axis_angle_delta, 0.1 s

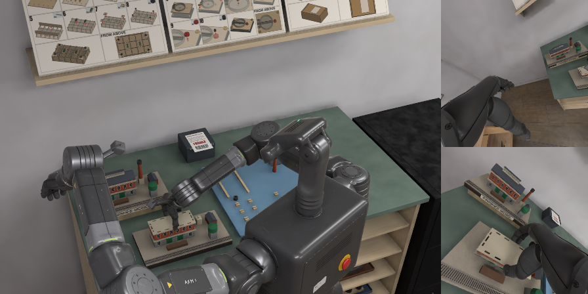R 505 4 101, 1 1 -100, 93 -38 0, 57, tips 15 10 124, 24 82 125, 6 82 125, -10 40 65, -21 38 58. L 382 396 500, 0 0 -100, -100 0 0, 96, tips 15 12 123, 21 -106 124, 4 -106 125, -13 -107 122, -28 -104 102. Base. Camera -587 888 1454, 56 -57 -60, -71 -71 1

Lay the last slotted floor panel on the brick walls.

right position: 0.1 0.0 0.1; gripper: 5.5; thumb: 0.0 0.2 0.0; index: 0.1 0.0 0.0; middle: 0.0 0.0 0.0; ring: 0.0 0.1 0.2; little: 0.0 0.0 0.2
left position: 0.0 0.0 0.0; rotation: 0.81 -0.58 0.00 0.1
base: 0.0 0.0 0.0
